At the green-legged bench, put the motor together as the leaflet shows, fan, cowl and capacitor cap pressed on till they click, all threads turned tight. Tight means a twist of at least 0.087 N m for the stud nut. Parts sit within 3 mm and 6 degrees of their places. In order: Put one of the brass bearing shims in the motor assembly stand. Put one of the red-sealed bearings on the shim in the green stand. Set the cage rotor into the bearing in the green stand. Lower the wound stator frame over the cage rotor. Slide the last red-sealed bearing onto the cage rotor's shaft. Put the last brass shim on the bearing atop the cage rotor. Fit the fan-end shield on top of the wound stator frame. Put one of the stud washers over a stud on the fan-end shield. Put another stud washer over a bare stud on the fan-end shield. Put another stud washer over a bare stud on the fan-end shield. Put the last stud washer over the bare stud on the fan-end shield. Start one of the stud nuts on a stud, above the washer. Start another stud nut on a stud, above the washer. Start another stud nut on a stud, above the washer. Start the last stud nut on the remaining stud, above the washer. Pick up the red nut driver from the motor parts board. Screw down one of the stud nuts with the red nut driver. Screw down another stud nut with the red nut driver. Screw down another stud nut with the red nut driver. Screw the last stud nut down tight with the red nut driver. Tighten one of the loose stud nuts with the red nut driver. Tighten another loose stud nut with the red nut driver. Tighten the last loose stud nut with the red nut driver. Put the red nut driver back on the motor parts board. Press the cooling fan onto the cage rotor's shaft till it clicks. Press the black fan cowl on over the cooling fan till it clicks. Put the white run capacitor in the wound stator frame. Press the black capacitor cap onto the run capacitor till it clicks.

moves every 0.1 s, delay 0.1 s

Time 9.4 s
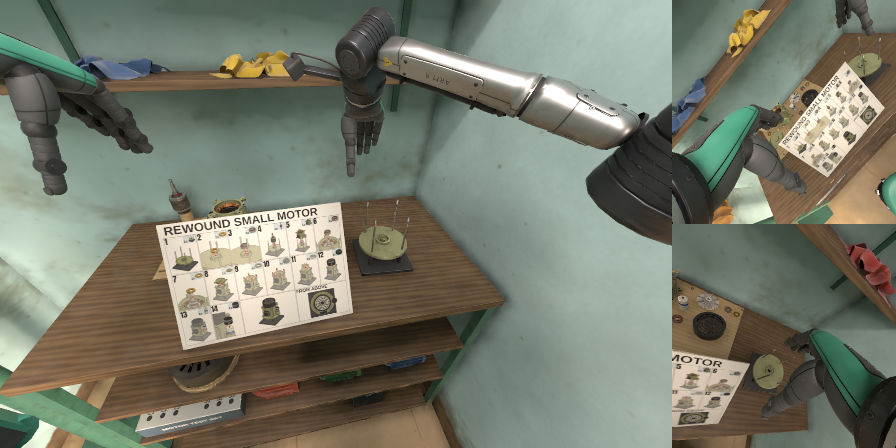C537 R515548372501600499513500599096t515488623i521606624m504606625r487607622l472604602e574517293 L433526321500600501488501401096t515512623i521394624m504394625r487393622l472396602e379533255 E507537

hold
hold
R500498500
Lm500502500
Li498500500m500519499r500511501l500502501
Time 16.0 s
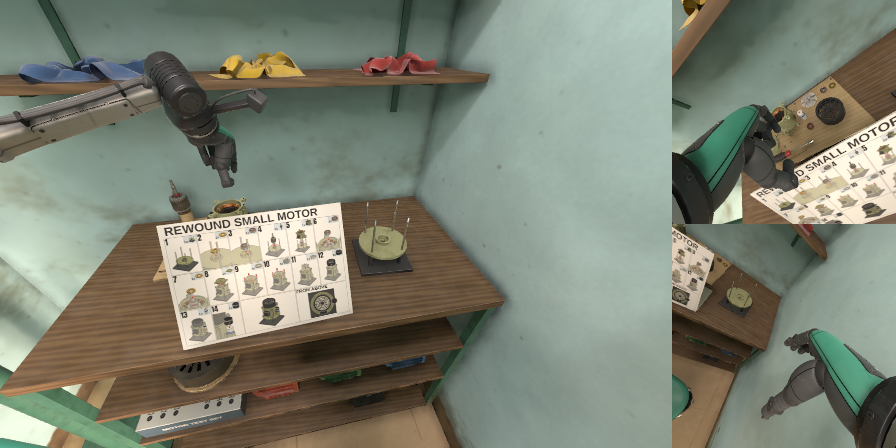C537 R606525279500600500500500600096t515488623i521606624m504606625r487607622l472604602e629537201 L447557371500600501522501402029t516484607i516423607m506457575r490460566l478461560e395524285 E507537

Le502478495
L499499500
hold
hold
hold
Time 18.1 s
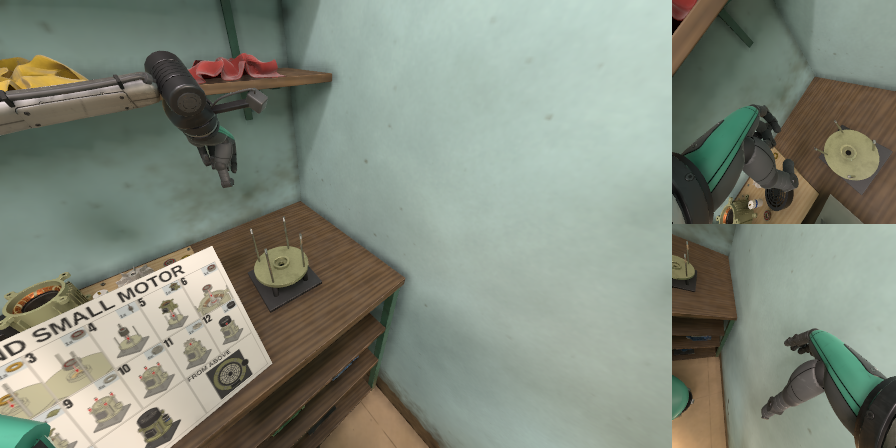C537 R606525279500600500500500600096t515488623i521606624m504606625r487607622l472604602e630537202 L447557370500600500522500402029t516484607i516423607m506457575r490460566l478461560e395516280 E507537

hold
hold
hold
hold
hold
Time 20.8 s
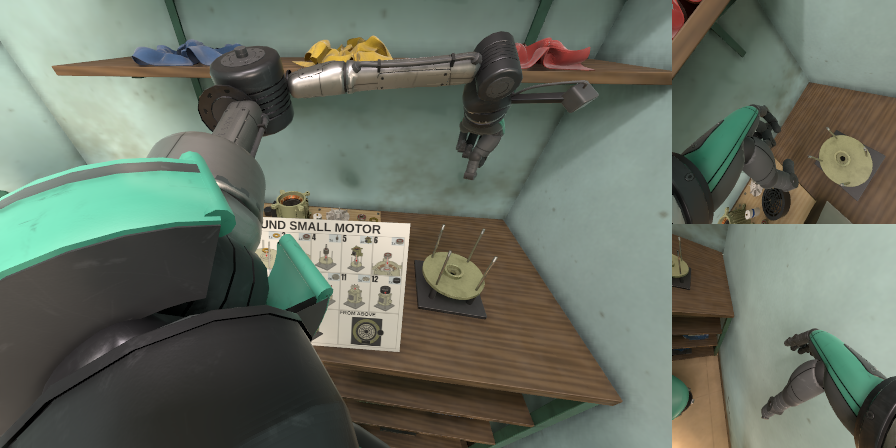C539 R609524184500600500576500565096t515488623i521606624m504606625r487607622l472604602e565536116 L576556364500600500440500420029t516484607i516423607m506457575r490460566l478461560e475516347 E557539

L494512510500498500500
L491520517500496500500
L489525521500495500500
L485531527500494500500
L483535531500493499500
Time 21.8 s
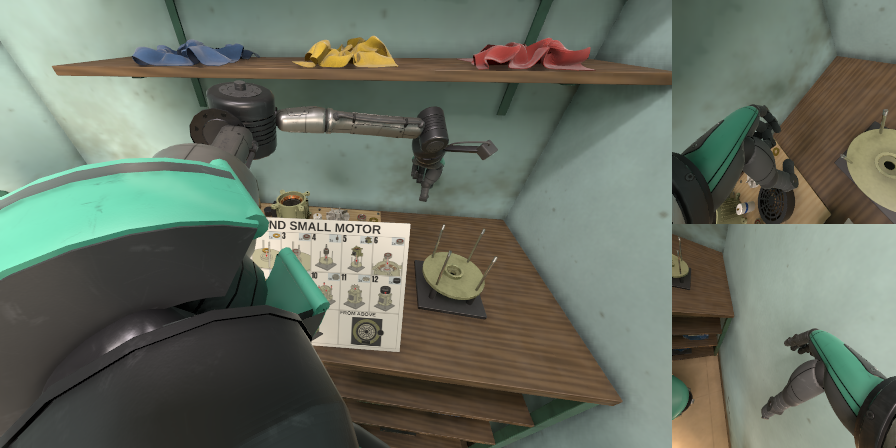C539 R609524184500600500576500565096t515488623i521606624m504606625r487607622l472604602e565536116 L563585389500600500456500410029t516484607i516422607m506457575r490460566l478461560e469526348 E557539

L481540534500492499500e501510501
L481540534501492500500e504510501
L482539534501492500500
L482539534501492500500
L482540533501493499500
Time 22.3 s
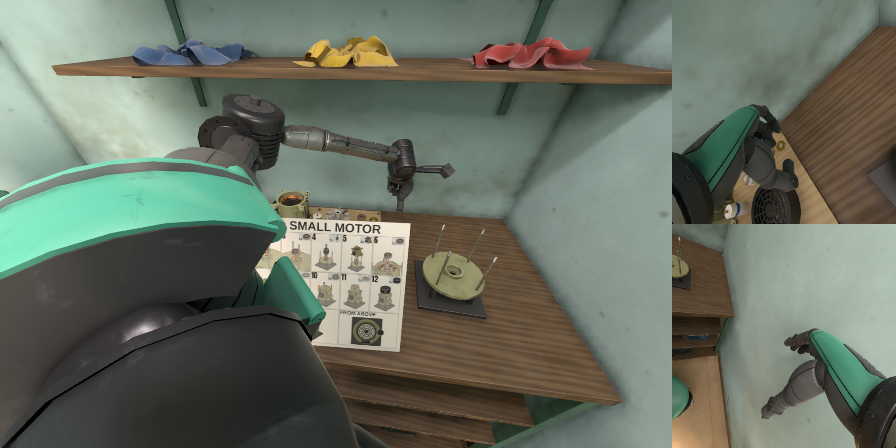C539 R609524184500600500576500565096t515488623i521606624m504606625r487607622l472604602e565536116 L554603405500600501467501405029t516484607i516422607m506457575r490460566l478461560e470531349 E557539

L483539532501493499500
L484537531500493500500
L486532528500493500500
L487528525501494500500
L489524521501495500500
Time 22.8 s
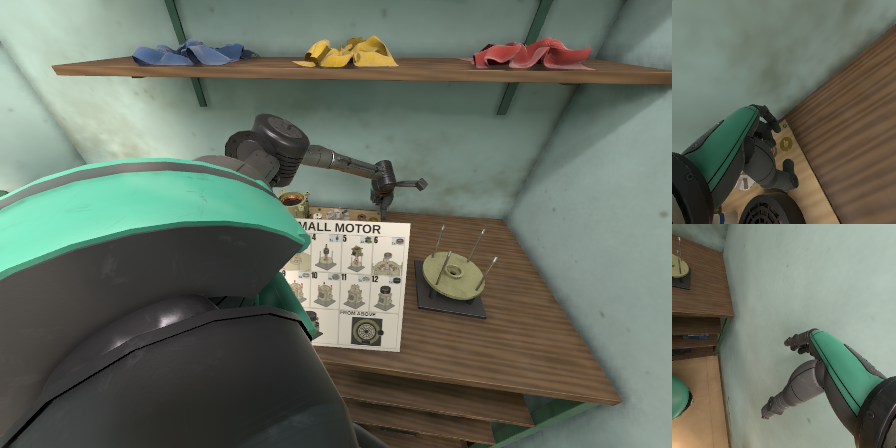C539 R609524184500600500576500565096t515488623i521606624m504606625r487607622l472604602e565536116 L545624422500600501480501402029t516484607i516422607m506457575r490460566l478461560e478538349 E557539

L492520517501496499500
L495515512501497499500
L496511509
L497507506500499500500
L498504504500499500500
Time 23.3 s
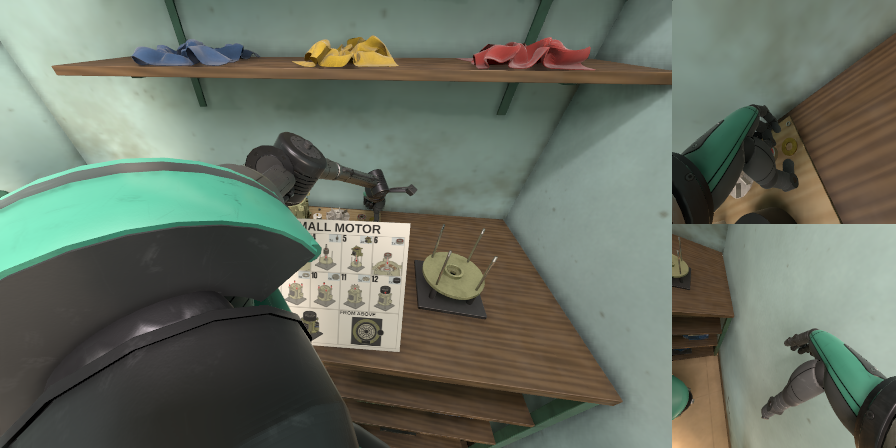C539 R609524184500600500576500565096t515488623i521606624m504606625r487607622l472604602e565536116 L541632429500600502486502401029t516484607i516422607m506457575r490460566l478461560e485546348 E557539

L499502502
hold
hold
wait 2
L497499504
L495498507
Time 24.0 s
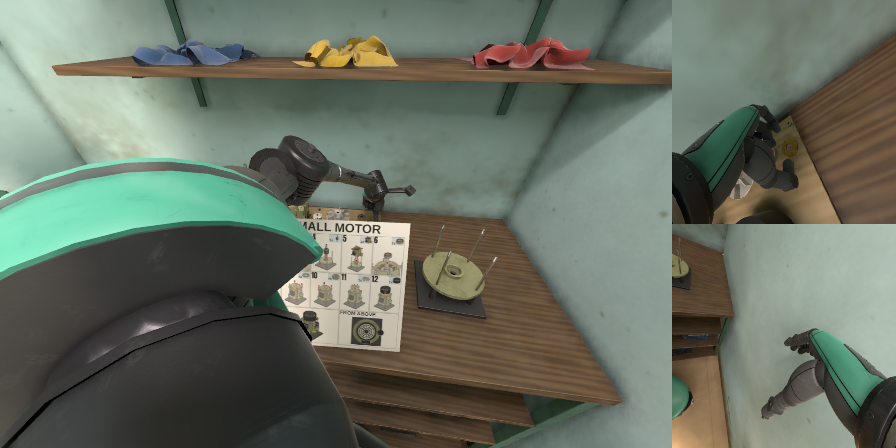C539 R609524184500600500576500565096t515488623i521606624m504606625r487607622l472604602e565536116 L541633430500600502486502401029t516484607i516422607m506457575r490460566l478461560e487547347 E557539

L495498507
L496499505
L498499503
hold
hold
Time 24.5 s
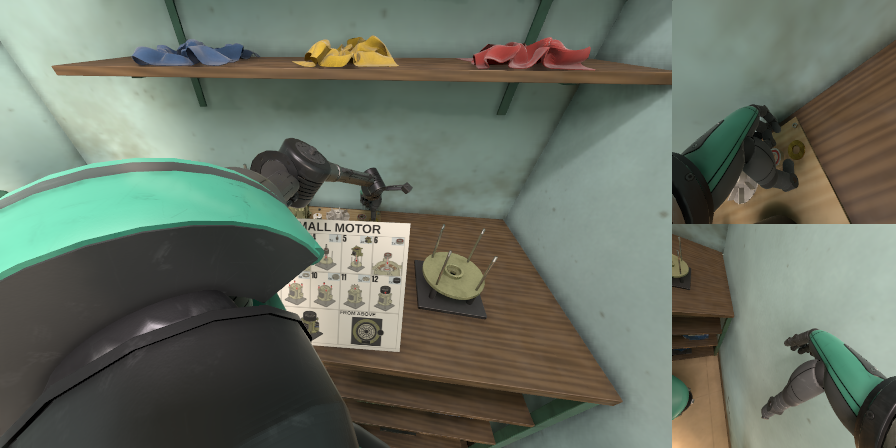C539 R609524184500600500576500565096t515488623i521606624m504606625r487607622l472604602e565536116 L538632433500600502486502401029t516484607i516422607m506457575r490460566l478461560e487548347 E557539

hold
hold
L500506500501499500500
L500513500
L500517500
L500516500
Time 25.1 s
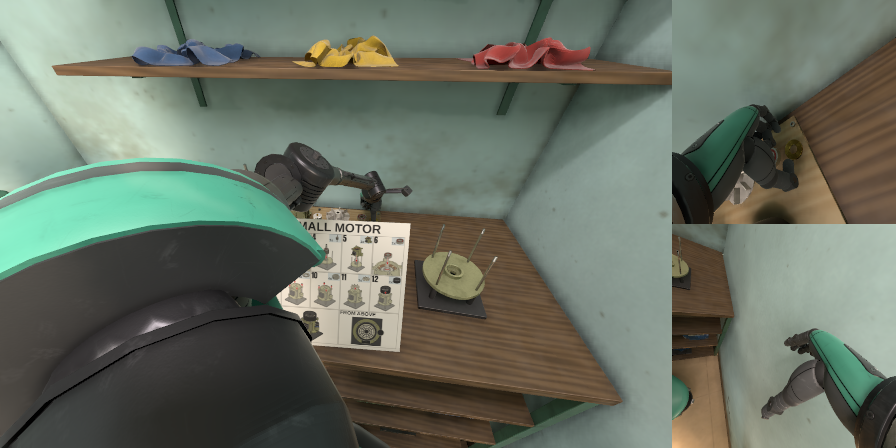C539 R609524184500600500576500565096t515488623i521606624m504606625r487607622l472604602e565536116 L539635433500600502487502401029t516484607i516422607m506457575r490460566l478461560e489550347 E557539

L500512500
L500508500
L499505500
hold
L500501500
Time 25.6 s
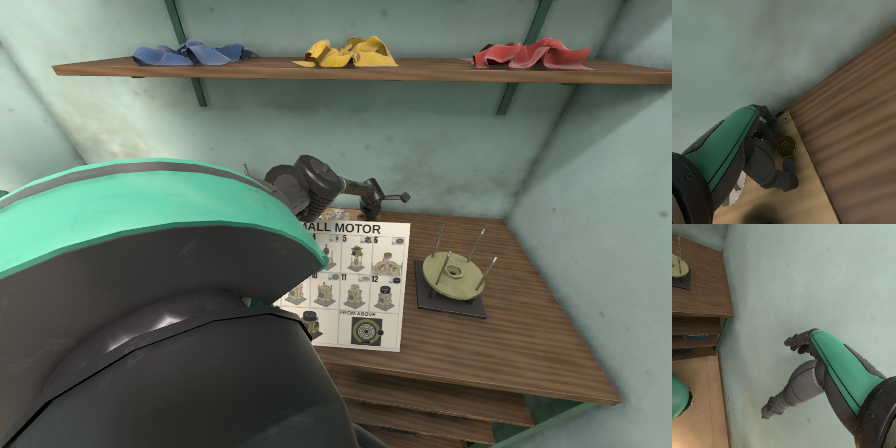C539 R609524184500600500576500565096t515488623i521606624m504606625r487607622l472604602e565536116 L538640433500600502487502401029t516484607i516422607m506457575r490460566l478461560e492554345 E557539

hold
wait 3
L500500500
hold
L500501500
L500502500
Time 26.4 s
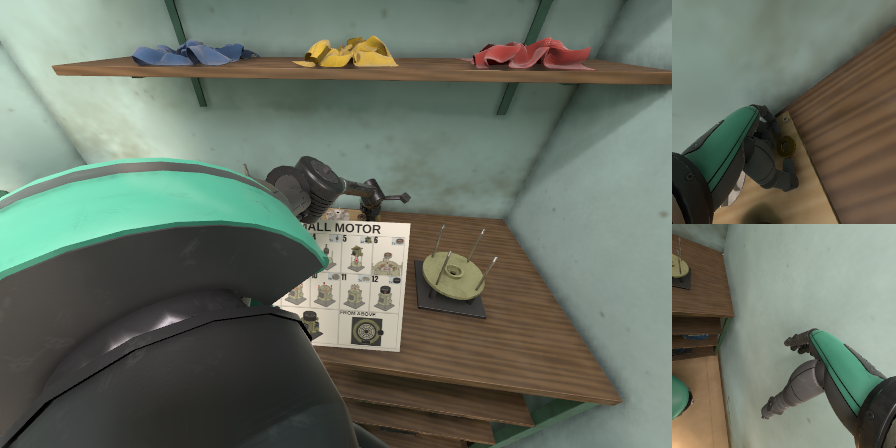C539 R609524184500600500576500565096t515488623i521606624m504606625r487607622l472604602e565536116 L539641433500600502487503401029t516484607i516422607m506457575r490460566l478461560e492555344 E557539

hold
hold
Lt501498499i500503500
Lt501495499i500505500
hold
Lt501495500i501505500
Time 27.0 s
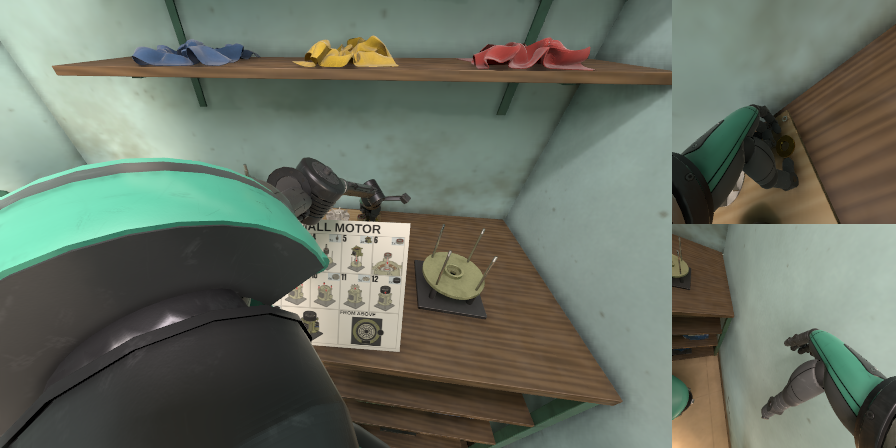C539 R609524184500600500576500565096t515488623i521606624m504606625r487607622l472604602e565536116 L539641433500600502487502401026t516482606i516425607m506457575r490460566l478461560e493556344 E557539

Li500505500
L500499500
Li501505500
Lt500497500i501505500
Lt500497500i501505500
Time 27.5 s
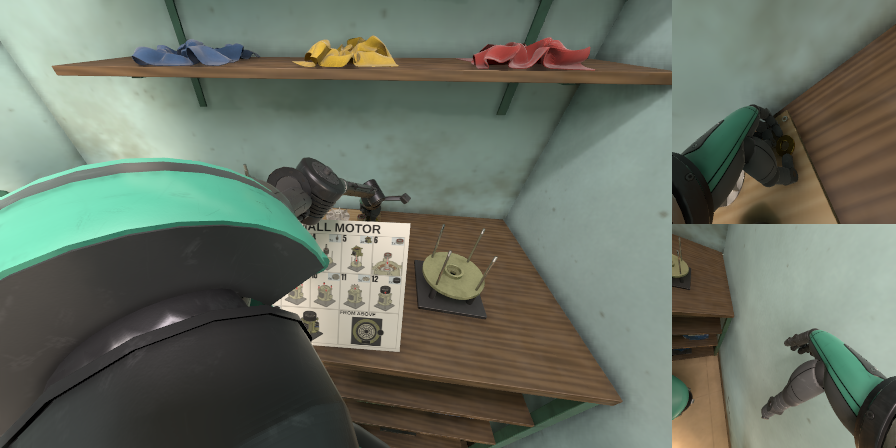C539 R609524184500600500576500565096t515488623i521606624m504606625r487607622l472604602e565536116 L539641433500600503487503401018t517477606i517432608m506457575r490460566l478461560e493555344 E557539

Lt499500500i500501500
L500501500t500498499i500503499m500500498r500500498l501499499
Lt500497499i500504498m500500497r500500497l501500497
Lt501495499i501505498m500500497
Lm500500497r500500497l501500497
Lt500496499m500500497r500500497l501500497
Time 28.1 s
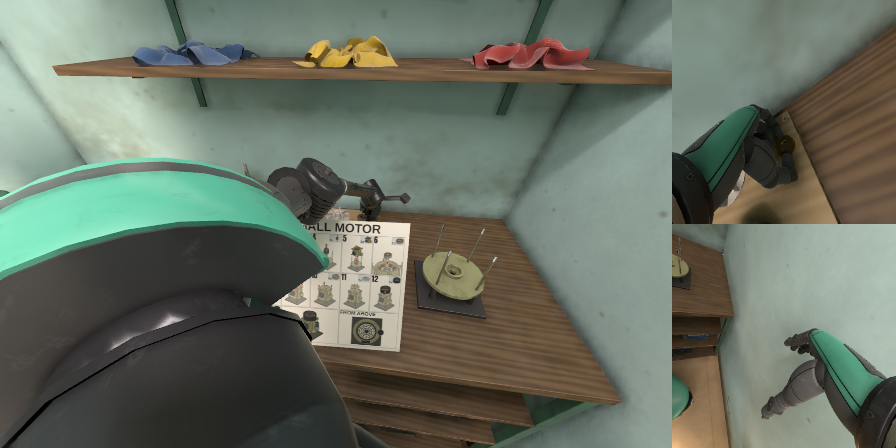C539 R609524184500600500576500565096t515488623i521606624m504606625r487607622l472604602e565536116 L539641433500600503487503401017t517476607i517433608m506457572r490460564l479461557e493556344 E557539

Lm500500497
Lm500500497r500500497l500500498
hold
Lm500500497r500499498l500499499
L500499500
L500495500
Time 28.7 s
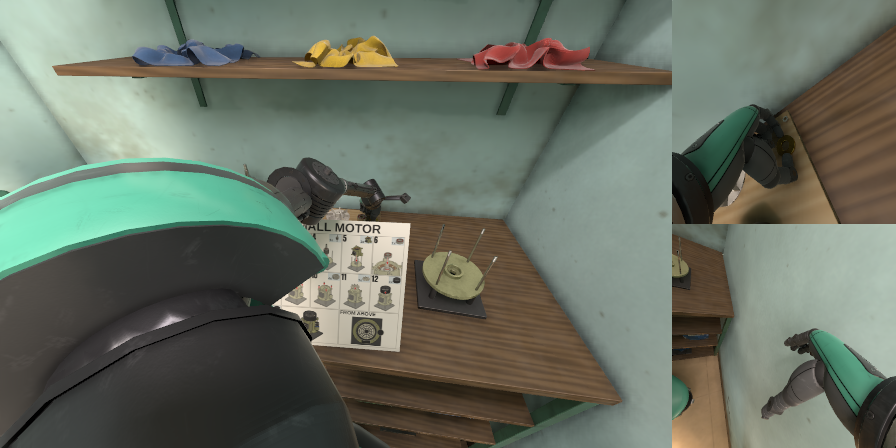C539 R609524184500600500576500565096t515488623i521606624m504606625r487607622l472604602e565536116 L539641433500600502487503401017t517476607i518432608m506456566r490460559l479461554e493556344 E557539

L501489499m500499498r500499498l500499499
L502480494
L503473487
L506470475500498500500
L510471464
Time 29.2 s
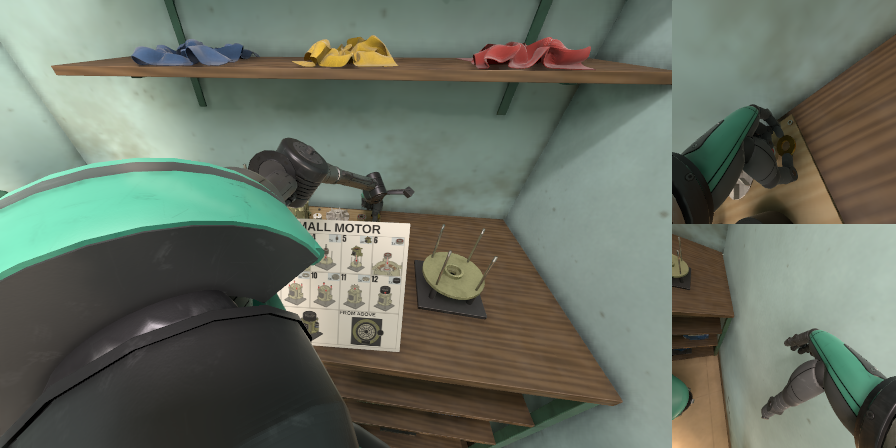C539 R609524184500600500576500565096t515488623i521606624m504606625r487607622l472604602e565536116 L540633429500600503488503401017t517476607i518433608m506455564r490459558l479459552e486548347 E557539

L514471457499497501500
L515471454499497501500e481480502
L517470453499497500500
L517469454499497500500
L518469455499496500500
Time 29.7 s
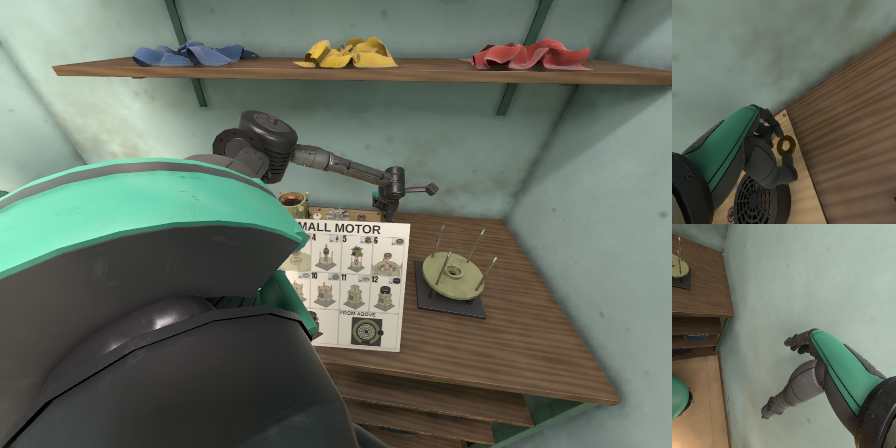C539 R609524184500600500576500565096t515488623i521606624m504606625r487607622l472604602e565536116 L547618407500600503493503400017t517476607i518433608m506455564r490459558l479459552e474537349 E557539

L518468456499496501500
L519468457499496501500e506488501
L521467458499496501500e511487500
L522466459499496500500e515489500
L523466460499496501500e520487499
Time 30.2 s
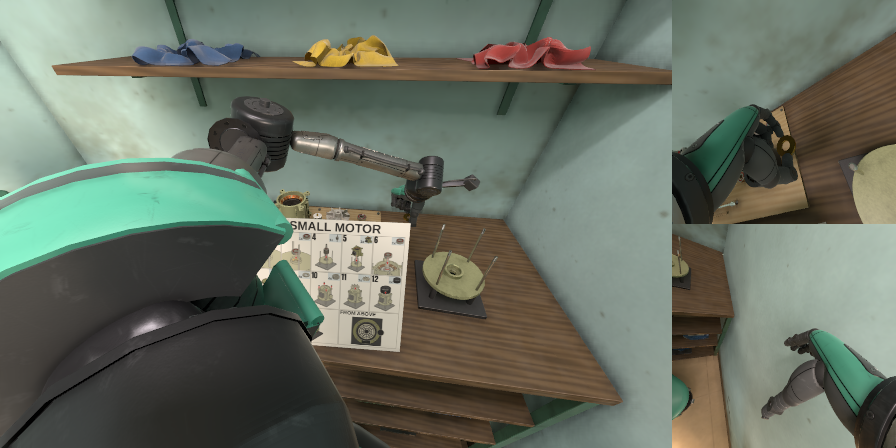C539 R609524184500600500576500565096t515488623i521606624m504606625r487607622l472604602e565536116 L557602386500600503500503400017t517476607i518433608m506455564r490459558l479459552e474531349 E557539

L526469459499496501500
L529475459499495501500
L533490460499495500500
L535507463499495501500
L530526471500495501500
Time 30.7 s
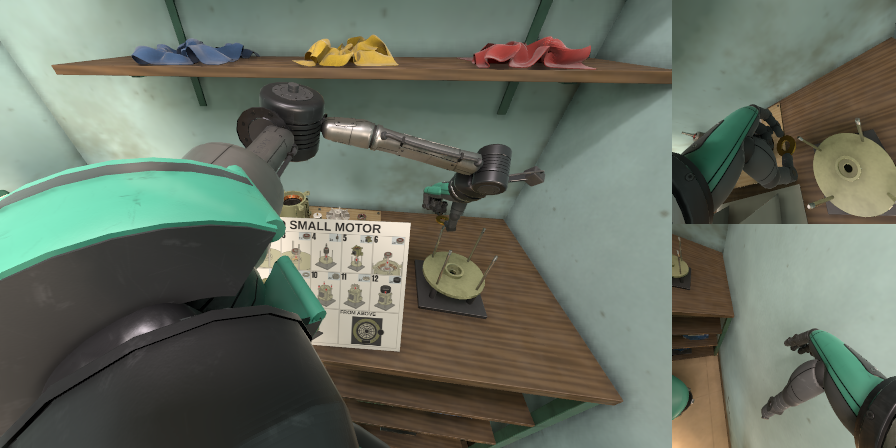C539 R609524184500600500576500565096t515488623i521606624m504606625r487607622l472604602e565536116 L569590367500600502507502400017t517476607i518433608m506455564r490459558l479459552e487526348 E557539

L521538481500496500500e535512491
L513543490
L508539494500499499500
L504535496
L503528497500499500500
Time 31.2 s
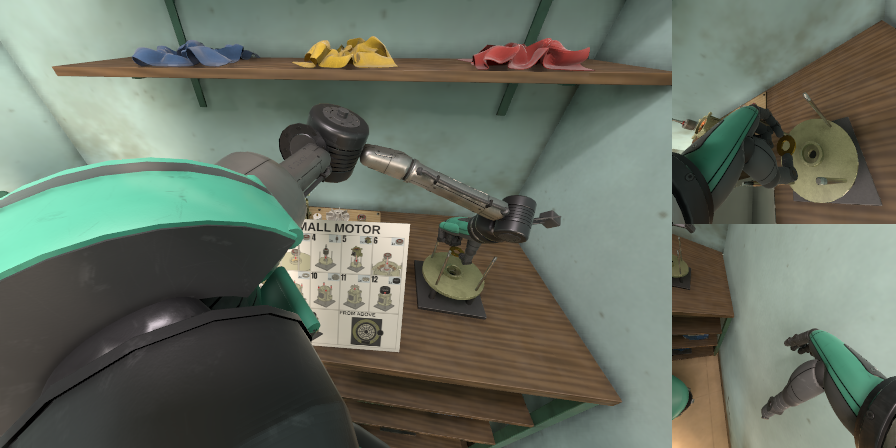C539 R609524184500600500576500565096t515488623i521606624m504606625r487607622l472604602e565536116 L580608358499600502513502401017t517476607i518433608m506455564r490459558l479459552e503533344 E557539

L503521498
L503515498
L502510499
L501506499
L500503500
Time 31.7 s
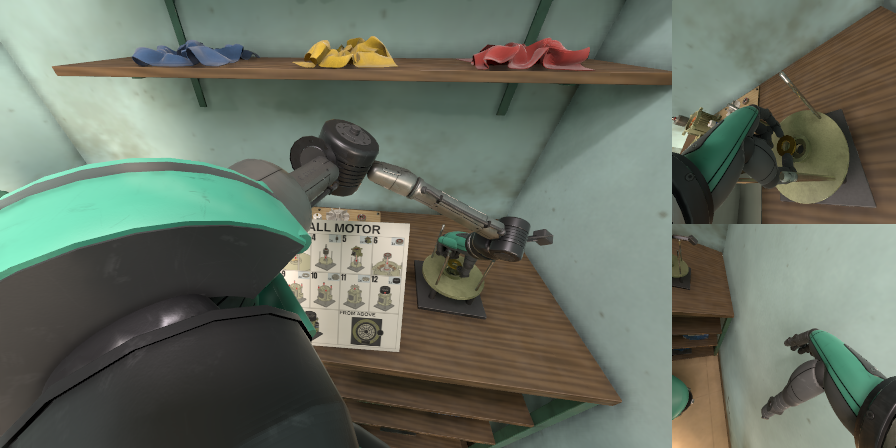C539 R609524184500600500576500565096t515488623i521606624m504606625r487607622l472604602e565536116 L581619357499600502514502401017t517476607i518433608m506455564r490459558l479459552e507539342 E557539

hold
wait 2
L500500500
L501502501
L502504501
L503505501
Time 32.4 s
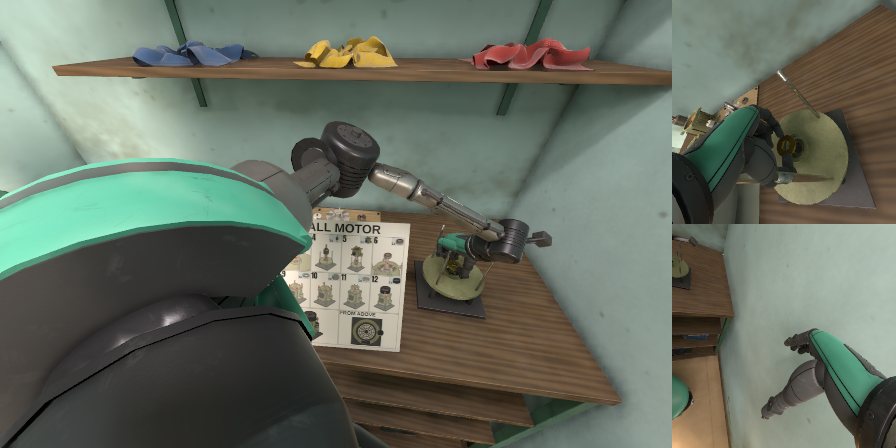C539 R609524184500600500576500565096t515488623i521606624m504606625r487607622l472604602e565536116 L582620357499600502514502401017t517476607i518433608m506455564r490459558l479459552e507540342 E557539

L502505500
L501505500
L501505500e502499499
L501505500
L500505500
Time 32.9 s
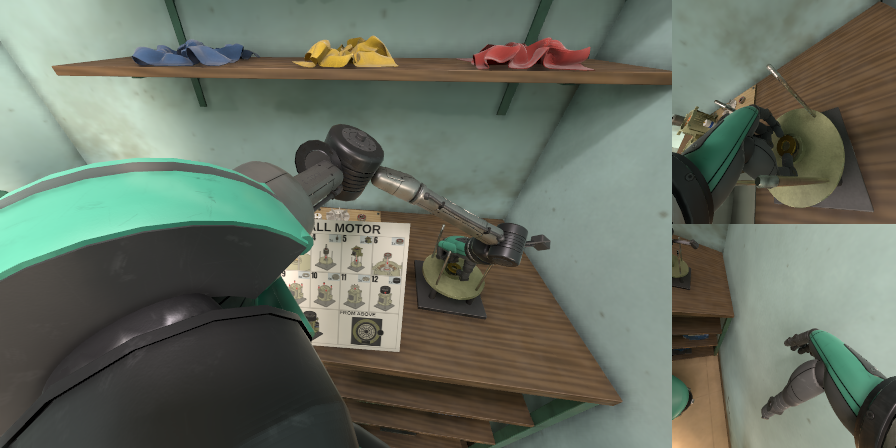C539 R609524184500600500576500565096t515488623i521606624m504606625r487607622l472604602e565536116 L582623357499600502514502401017t517476607i518433608m506455564r490459558l479459552e509540341 E557539

L500505500
L500505500
L500504500
L500500500
hold
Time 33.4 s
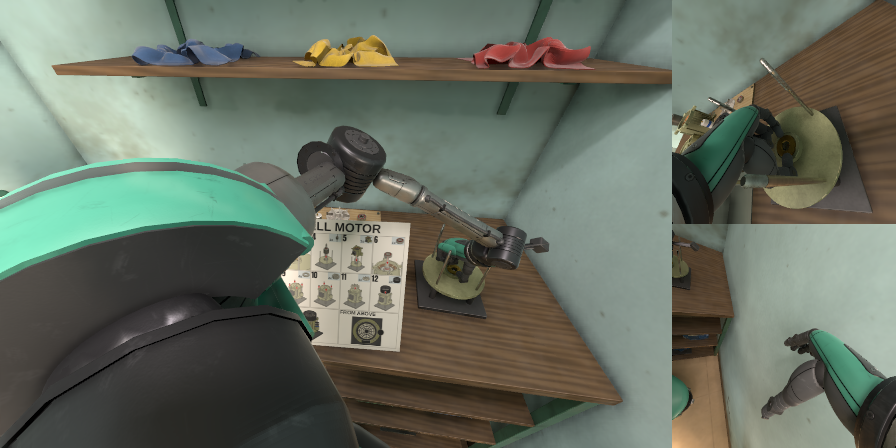C539 R609524184500600500576500565096t515488623i521606624m504606625r487607622l472604602e565536116 L583624357499600502514502401017t517476607i518433608m506455564r490459558l479459552e509541341 E557539

hold
hold
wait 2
L499500500t501497498i500504498r500499500
Lt500499499i500502499
Lt500501500i500499500r500501500
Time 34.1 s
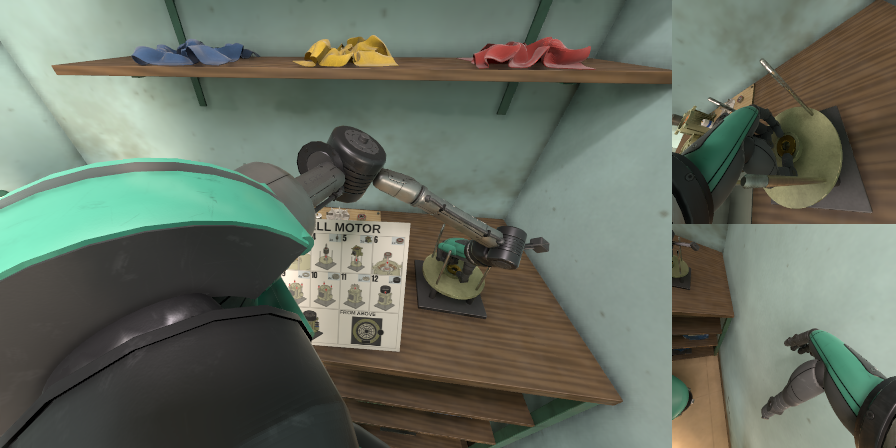C539 R609524184500600500576500565096t515488623i521606624m504606625r487607622l472604602e565536116 L583624357499600502514502401017t517476607i518433608m506455564r490458558l479459552e509541341 E557539

Lr500501500
Lt499503500i500498500
Lt499503500i500497500
Lt499504500i500496500
hold
